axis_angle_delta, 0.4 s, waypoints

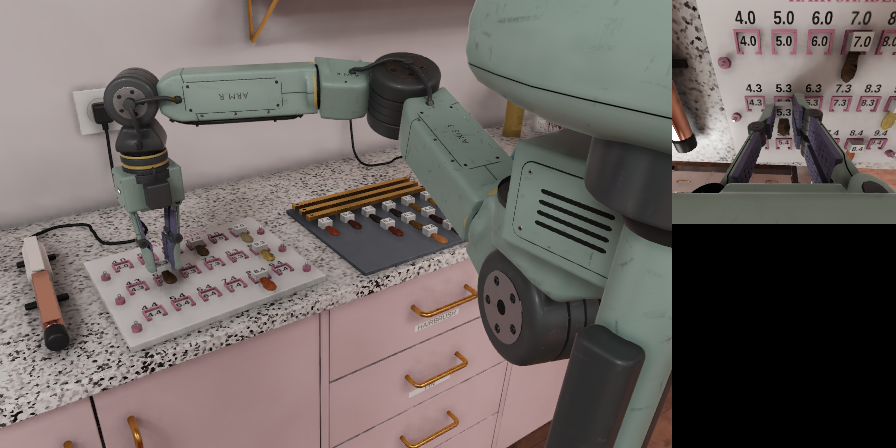R 740 216 54, -1 0 -100, 0 -100 0, 21. Base. Camera 0 416 476, 73 -52 -45, -58 -82 1

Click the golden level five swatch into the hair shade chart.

position: -0.1 0.0 -1.1; gripper: 1.2
base: 0.0 0.0 0.0
